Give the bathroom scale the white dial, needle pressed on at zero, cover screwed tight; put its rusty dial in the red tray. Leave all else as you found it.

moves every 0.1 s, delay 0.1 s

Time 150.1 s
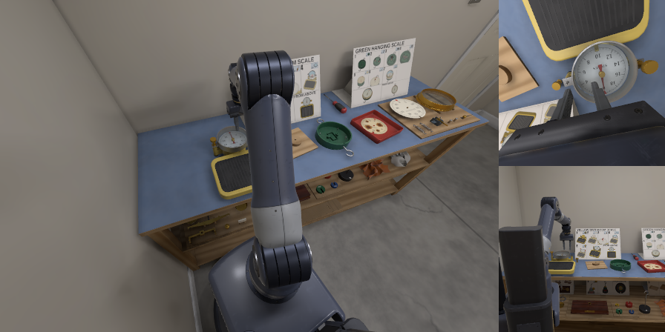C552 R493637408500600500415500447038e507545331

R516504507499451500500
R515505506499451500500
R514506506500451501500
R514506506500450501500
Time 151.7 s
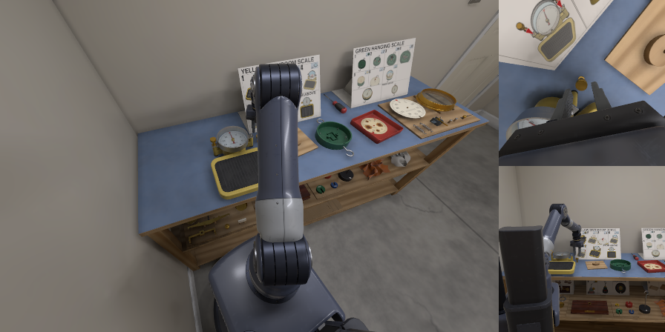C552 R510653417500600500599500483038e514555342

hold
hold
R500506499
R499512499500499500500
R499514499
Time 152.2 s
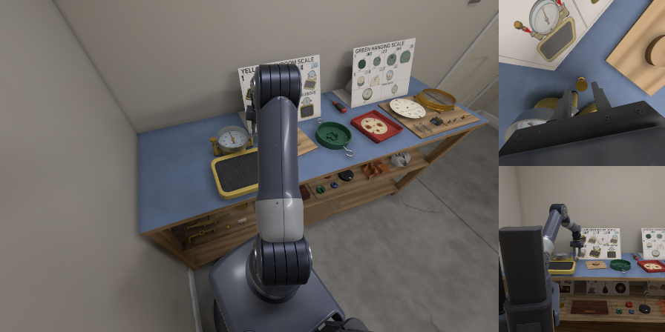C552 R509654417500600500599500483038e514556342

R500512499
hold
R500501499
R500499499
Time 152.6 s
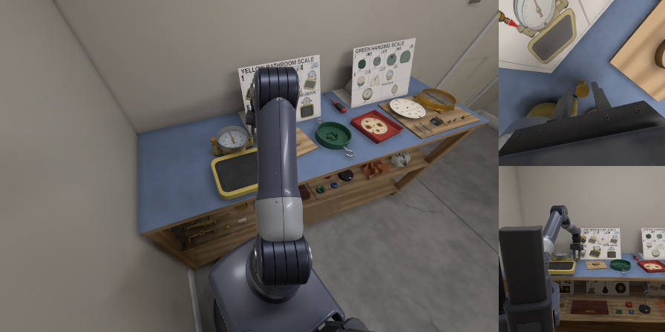C552 R509659417500600500599500484038e514558344

R500499499500500500482
hold
hold
hold
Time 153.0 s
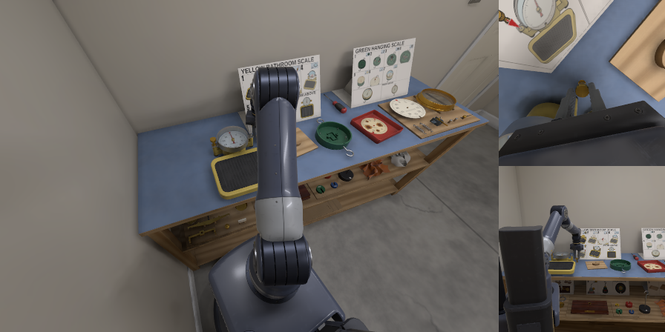C552 R509659417500600500599500484025e514558344

hold
hold
R501500499500500500493
R501500499500500500504
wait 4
R500488500
R500475499
R498461497501502500500
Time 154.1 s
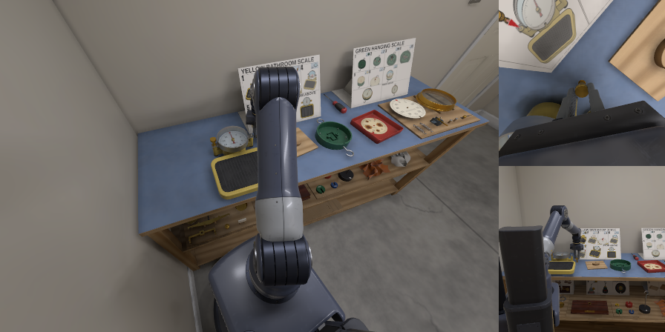C552 R509656417500600500599500484025e514556342

R495454494
R489457490
R485468486499498500500
R483481485499495500500
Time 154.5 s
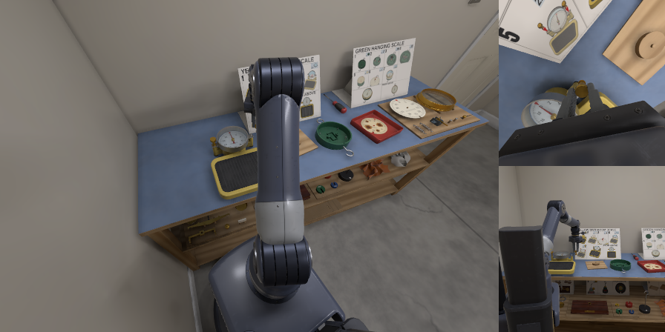C552 R506638414500600501598500482025e512547334

R483493486500493500500
R489504491500495500500
R496511496500497501500
R499509499500499501500
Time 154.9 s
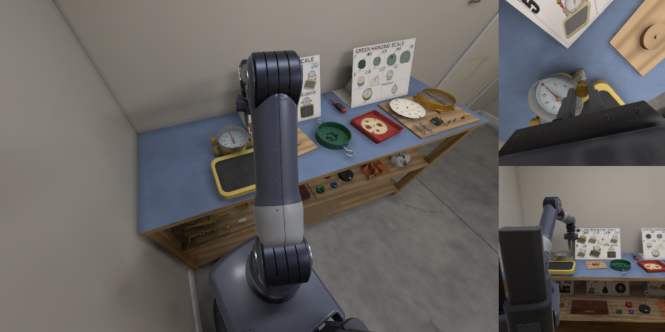C552 R500637409500600500600500490025e510546332

hold
hold
hold
R501500499
R501502499
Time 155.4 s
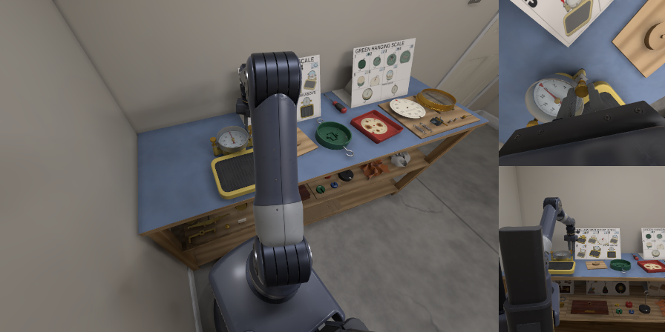C552 R500638409500600500600500491025e510546332

R500504499
R500505499
R500506499
R500499500
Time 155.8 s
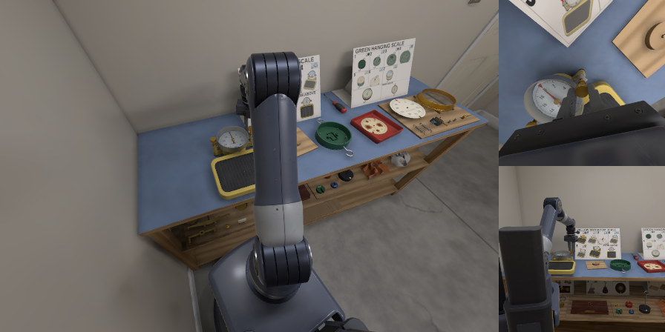C552 R500639409500600501600500491025e510546333

hold
hold
hold
hold
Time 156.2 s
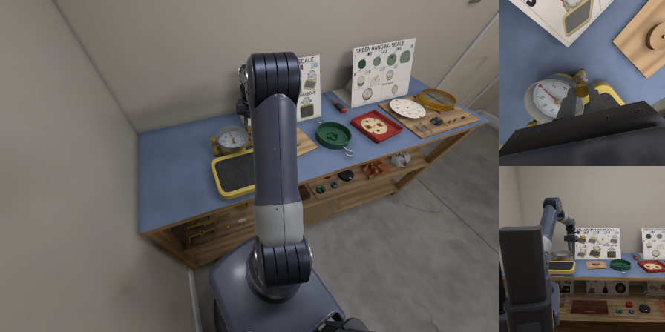C552 R500639409500600500600500491025e510546333

hold
hold
R500501499
R500502499
R500503498
R500503498
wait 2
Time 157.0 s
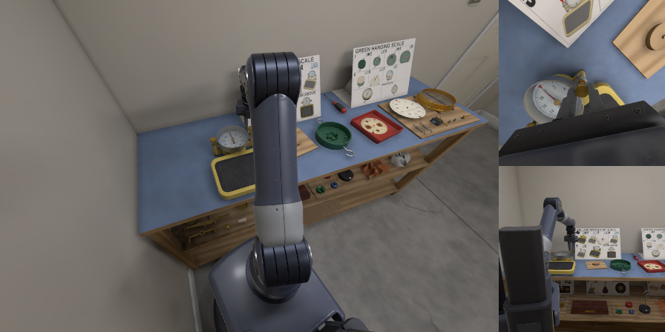C552 R500640409500600501600500491025e510546333

R500500499
R500501499500500500500
R500501499
R500501499
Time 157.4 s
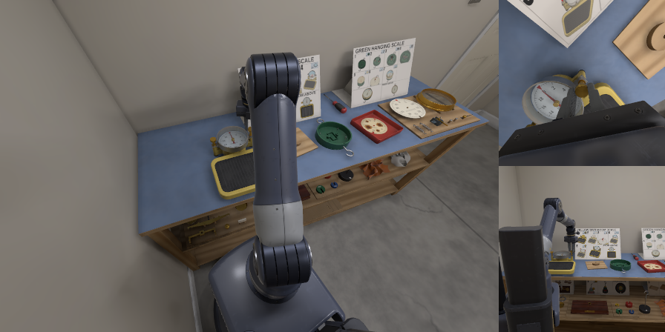C552 R500641409500600501600500491025e510547333

R501502499500500500500
R501502499
R501502499501500499500
R500502499
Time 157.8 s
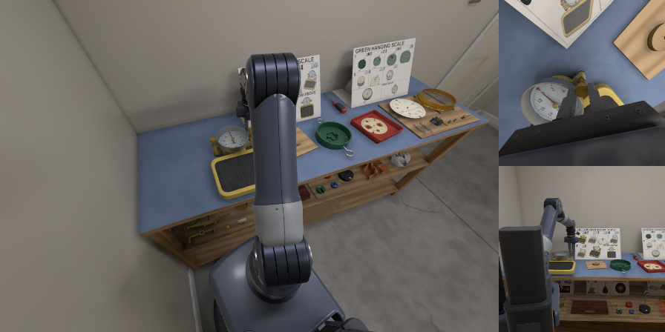C552 R500642409501600501600499490025e510547333

R500503499
R500504499
hold
R500503499499500501500
hold
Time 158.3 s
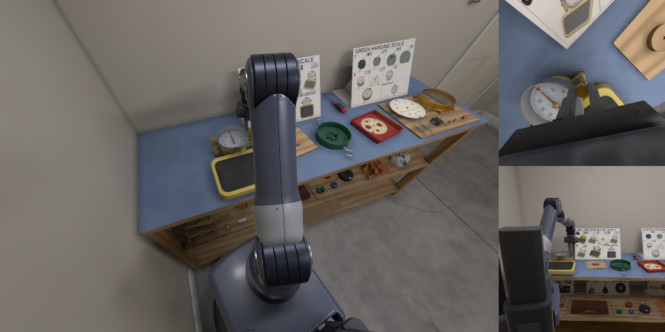C552 R500642410501600502600499490025e510547333

R500502499
hold
R500499500500500500500
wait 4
R500500499
R500501499499504501500
R500501499499523501500
R500501499500544500500
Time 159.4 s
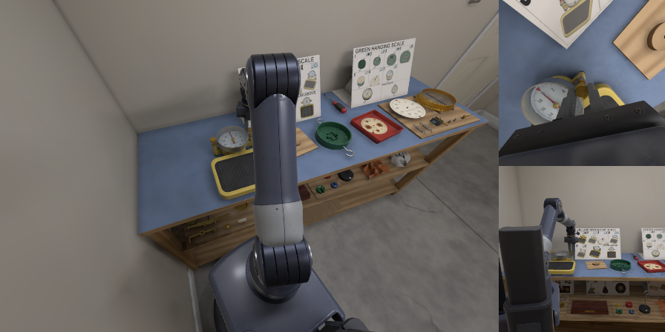C552 R500642409500600501599500488025e510547334

R500501499500554500500
R500501499500556500500
R500501499501556499500
R500501499501555499500
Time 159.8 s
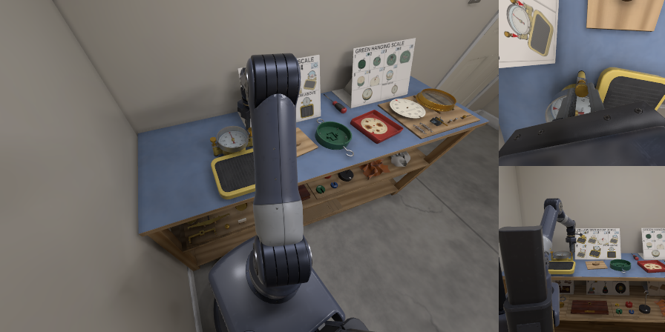C552 R500642409500600500566500425025e510547334

R500501499500555500500
R500501499500555500500
R500501499501556500500
R500500499501556500500
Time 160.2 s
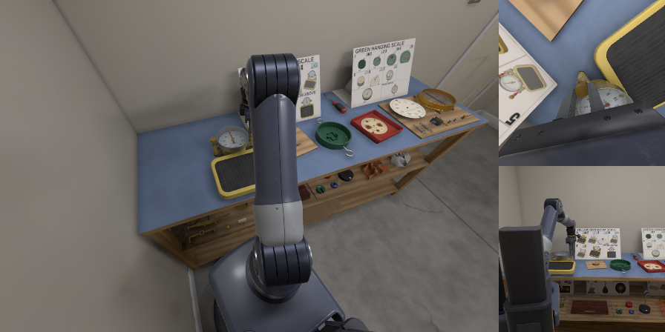C552 R500642409500600500490500401025e510547334

R500500499500555499500
R500500499500556499500
R500500499501556499500
R500500499501555500500
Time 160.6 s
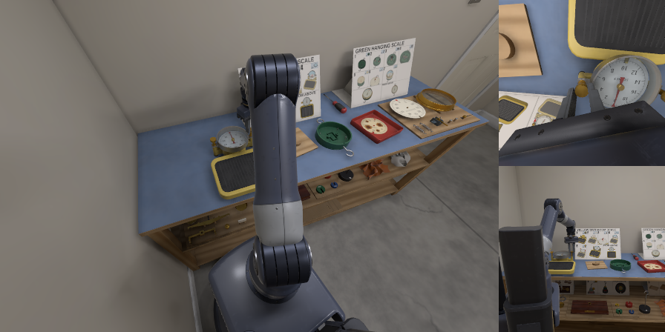C552 R500642409500600500419500442025e510547334

R500500499501554500500
R500500499501555499500
R500500499501556499500
R500500499501556499500
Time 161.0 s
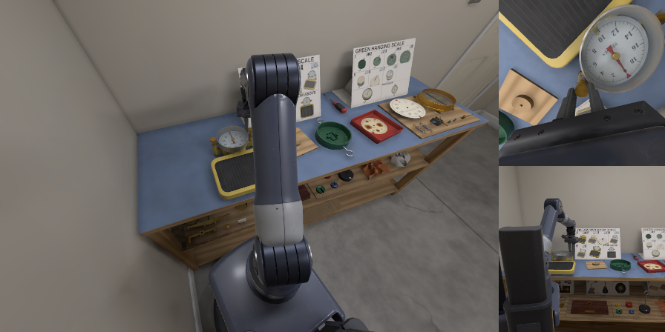C552 R500642409500600500405500530025e510547334

R500500499500556500500
R500500499500555500500
R500500499500555499500
R500500499501556499500
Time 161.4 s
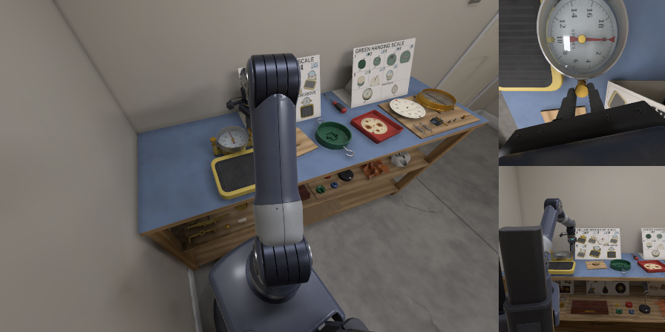C552 R500642409500600500449500586025e510547334

R500500499501555499500
R500500499501554500500
R500500499501556500500
R500500499501555500500
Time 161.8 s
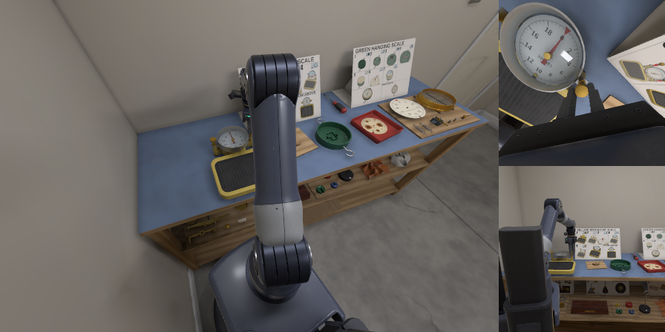C552 R500642409500600500529500596025e510547334

R500500499501555499500
R500500499501552499514
R500500499500532499509
R500499500500511500500
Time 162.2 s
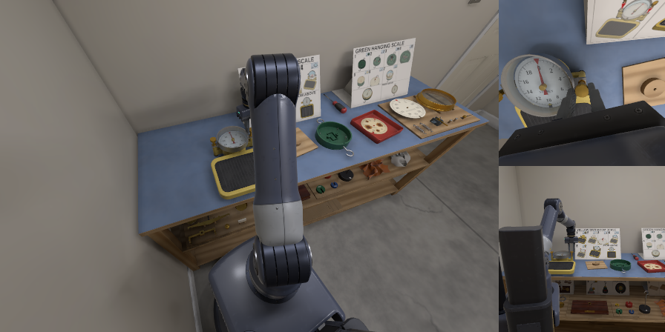C552 R500643409500600500590500544031e510547334

hold
R501499499501496500500
R501499499500477500500
R501499499500456500500
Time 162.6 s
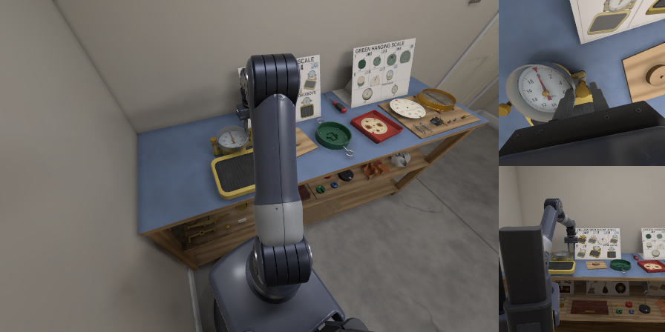C552 R500642409500600500591500541034e510547334

R500500500500446500500
R500499499499446501500
R500499499499445501500
R501499500500445501500
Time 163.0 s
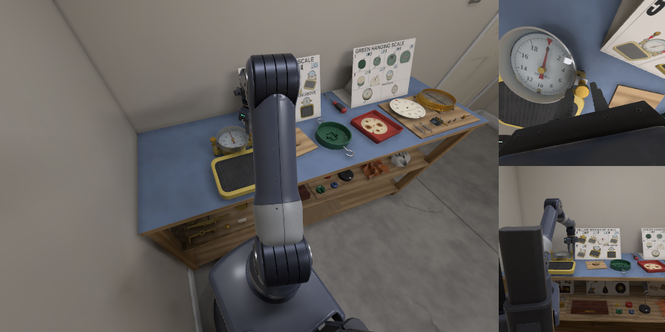C552 R500642409500600500534500594034e510547334

R501499499500446500500
R501499499500445500500
R500500499499445501500
R500500500499445501500
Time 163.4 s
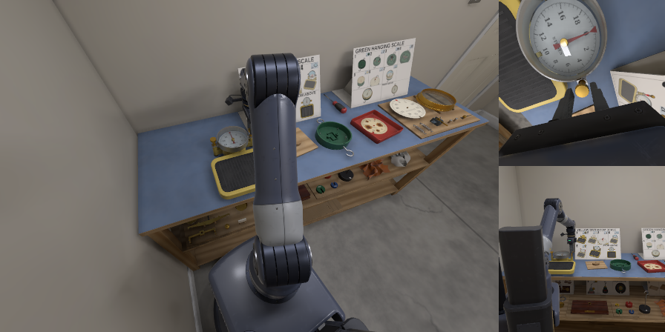C552 R500642409500600501464500593034e510547334

R500499500500445500500
R500499499500446500500
R500499499499445500500
R501500499499445501500
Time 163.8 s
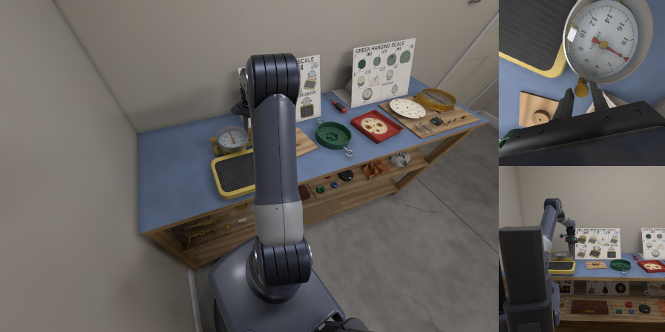C552 R500642409500600500403500525034e510547334

R501500499499445501500
R501499499500445500500
R500499499500445500500
R500499499499445501500
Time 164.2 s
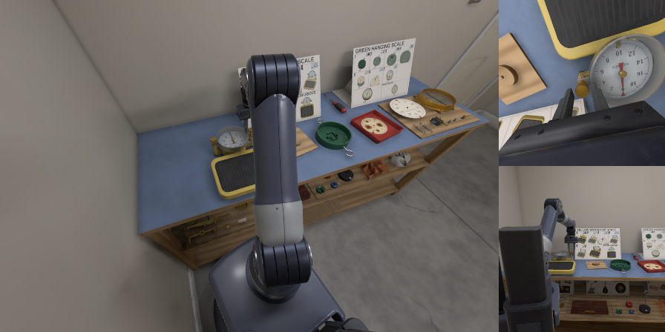C552 R500642409500600500416500446034e510547334

R500499499499444501500
R500499499500444500500
R500500499500445500500
R500500500500445501500
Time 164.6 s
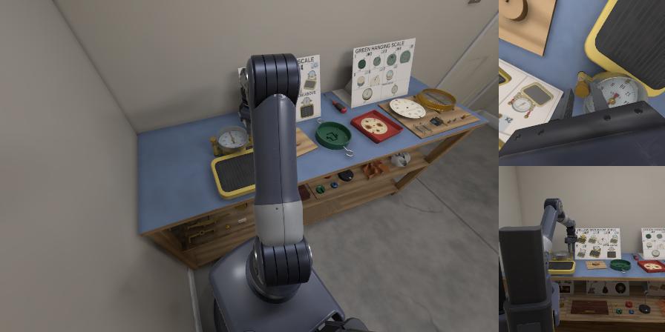C552 R500642409500600500473500404034e510547334

R501499500500445501500
R501499499500445500500
R500499499499445500500
R500499499499446500500
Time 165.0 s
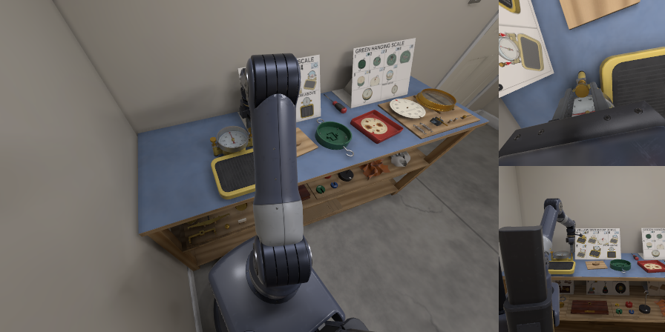C552 R500642409500600500562500422034e510547334

R501499499500445501500
R501500499500449501500
R500500499500469500500
R500499500500489500500
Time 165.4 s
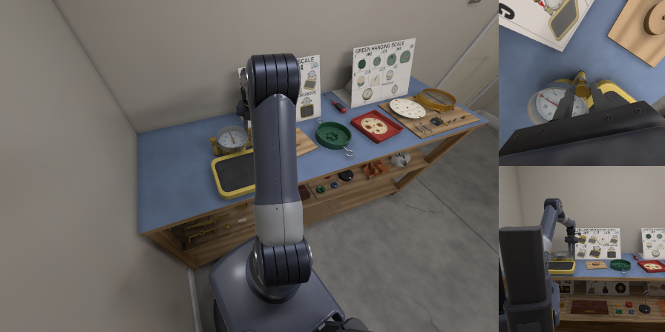C552 R500643409500600500599500486034e510547334

hold
R501499499500500500487
hold
hold
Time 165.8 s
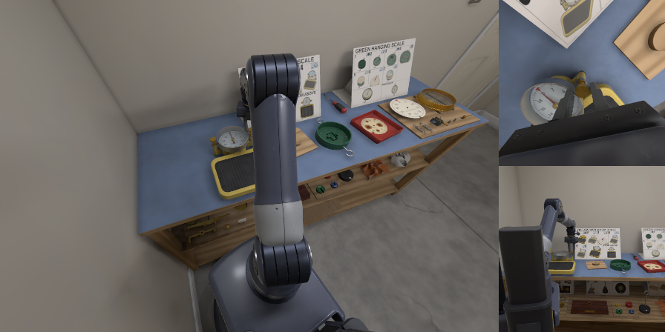C552 R500642409500600500600500490034e510547334

hold
hold
R500499499500500500493
R500499499500500500504
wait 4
R500500499500523500500
R500500499501546500500
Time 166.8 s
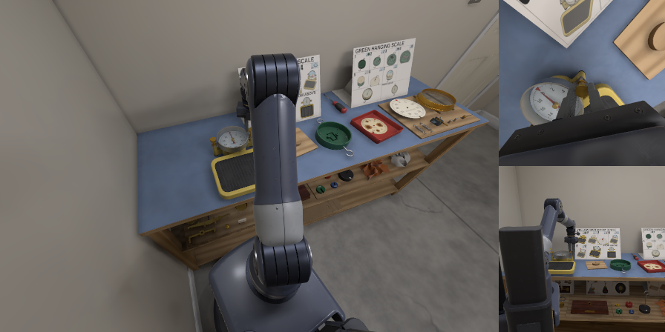C552 R500642409500600500599500486025e510547334

R500500499501554500500
R500500499501555499500
R500500499500556500500
R500500499500556500500
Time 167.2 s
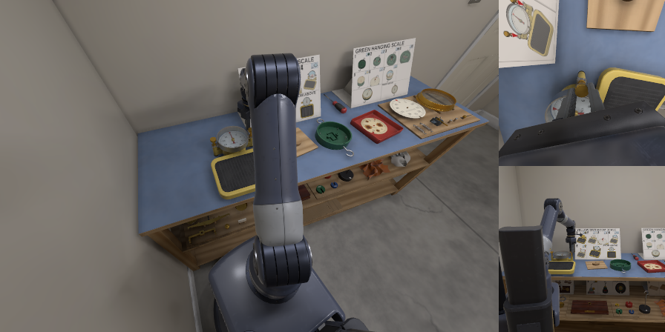C552 R500642409500600500557500418025e510547334

R500500499501554500500
R500500499501554499500
R500500499500555499500
R500500499500555500500
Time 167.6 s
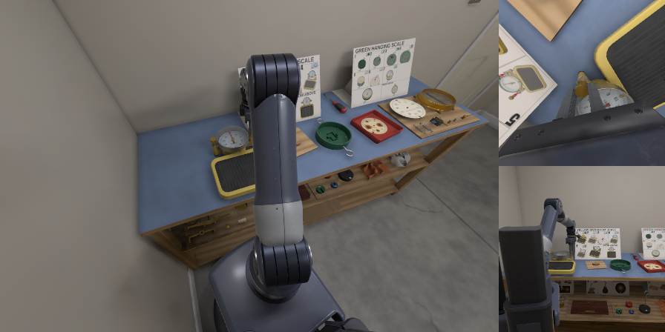C552 R500643409500600500479500402025e510547334

R500500499501555500500
R500500499501555499500
R500500499501556499500
R500500499501555499500
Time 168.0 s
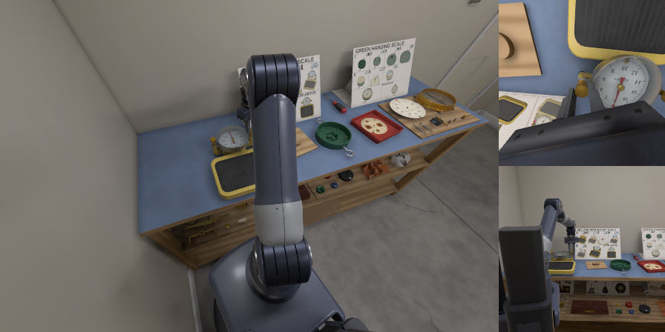C552 R500643409500600500419500442025e510547334

R500500499501554500500
R500500499501555500500
R500500499500556499500
R500500499500554499500
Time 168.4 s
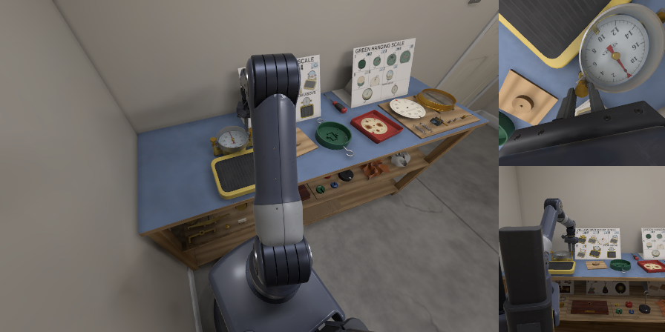C552 R500643409500600500402500521025e510547334

R500500499501554499500
R500500499501555500500
R500500499501555500500
R500500499501555500500
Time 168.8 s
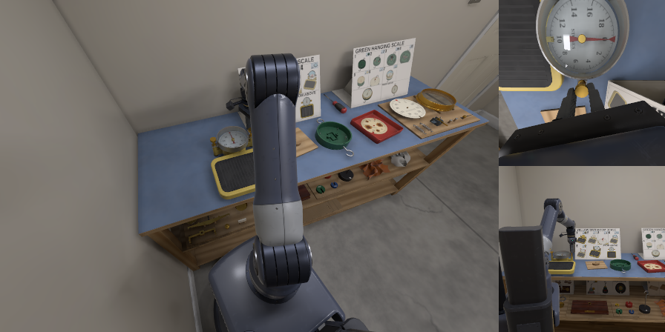C552 R500643409500600500458500591025e510547334

R500500499501556500500
R500500499501555500500
R500500499501555499500
R500500499501555499500
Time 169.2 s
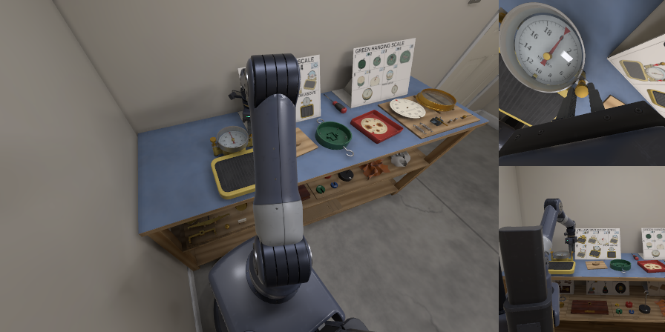C552 R500643409500600500540500592025e510547334

R500500499501555500500
R500500499501551500514
R500500499500533499508
R500499500
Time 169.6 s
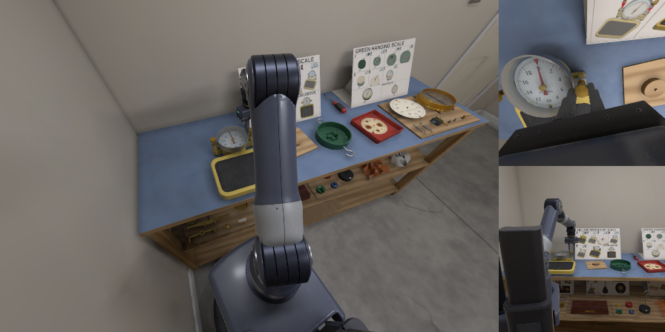C552 R500643409500600500592500538034e510547334

hold
R501499499500496500500
R501499499500477501500
R501499499500456501500
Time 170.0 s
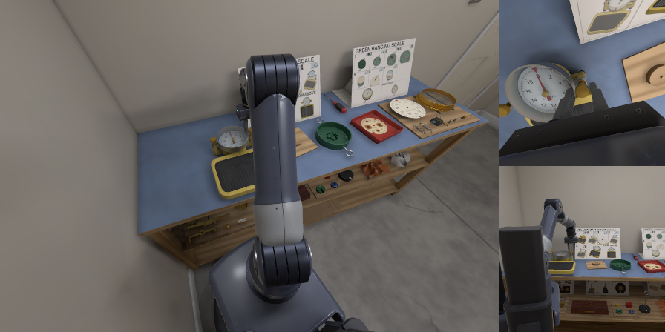C552 R500643409500600500593500537033e510548334

R500499499500447501500
R500499500500445500500
R500499500500444500500
R500500499499445501500
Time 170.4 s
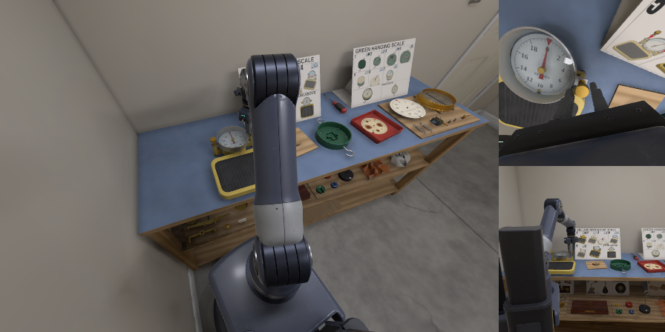C552 R500643409500600500534500594033e510547334

R501500499499446501500
R501499499500445501500
R500499499500445500500
R500499499500446500500
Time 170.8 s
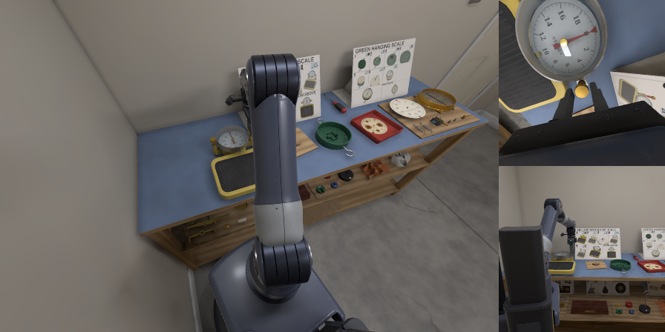C552 R500643409500600500454500589033e510547334

R500500500499445501500
R501499500499444501500
R501499499500445500500
R500499499500445500500
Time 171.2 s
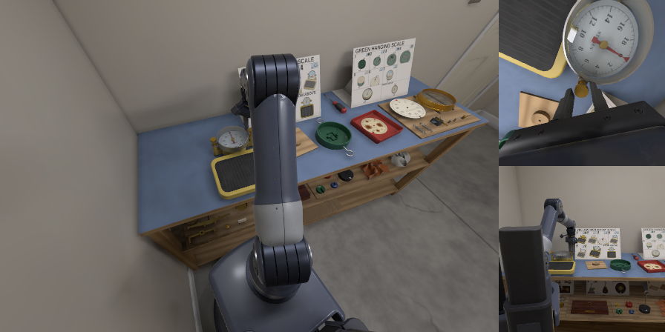C552 R500643410500600500403500526033e510547334

R500500499499445500500
R500500499499445500500
R500499499500445501500
R501499499500444501500
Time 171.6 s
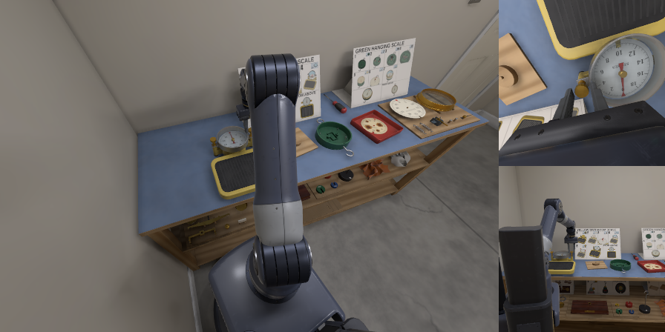C552 R500643409500600500416500446033e510547334

R501499499499445500500
R500499499499444500500
R500499500500445501500
R501500499500445501500
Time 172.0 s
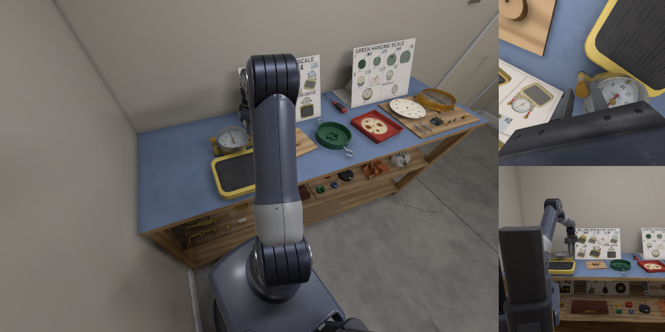C552 R500643409500600500483500401033e510547334

R501500499500444500500
R500499499500445500500
R500499500499446500500
R500499500499446501500
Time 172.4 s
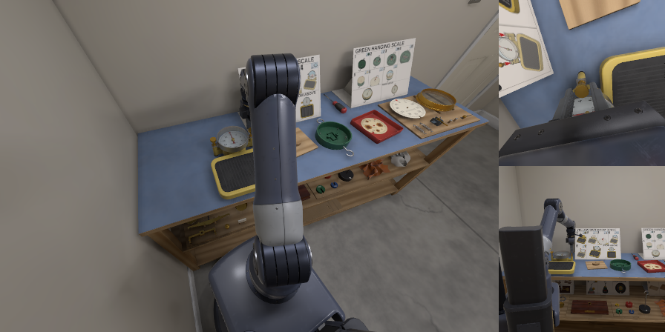C552 R500643409500600500562500421033e510548334

R500499499500444501500
R501499498500449500500
R500499499500468500500
R500500500
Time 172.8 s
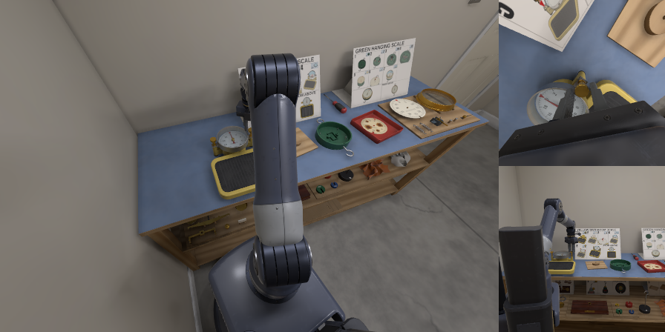C552 R500643409500600500598500480033e510547334

hold
R501499499500500500487
hold
hold
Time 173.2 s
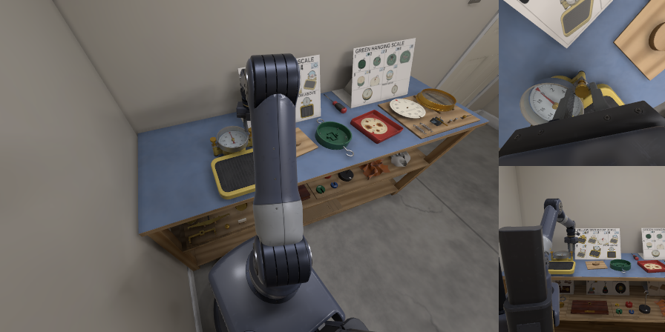C552 R500643409500600500600500491027e510547334

hold
hold
R500499499500500500493
hold
R500499499500500500504
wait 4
R500500499500524500500
R500500499501547500500
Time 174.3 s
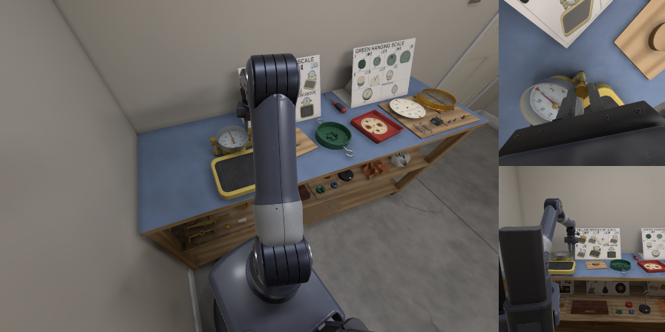C552 R500643409500600500599500486025e510547334

R500500499501553500500
R500500499500554499500
R500500499500555500500
R500500499501555499500
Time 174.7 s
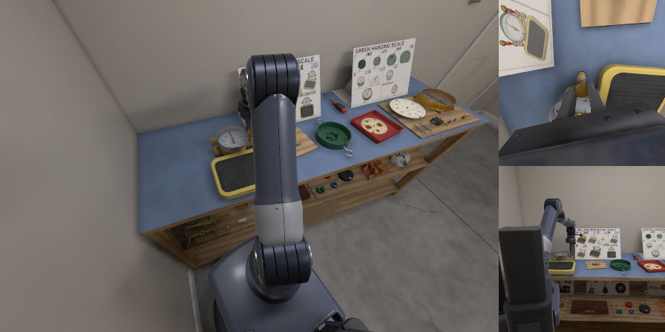C552 R500643409500600500549500413025e510547334

R500500499501555499500
R500500499501556500500
R500500499501556500500
R500500499501554500500
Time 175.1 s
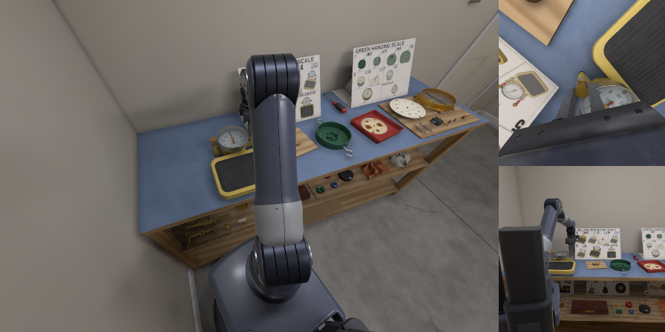C552 R500643409500600500468500405025e510547334

R500500499501555500500
R500500499501556500500
R500500499500555499500
R500500499500555499500
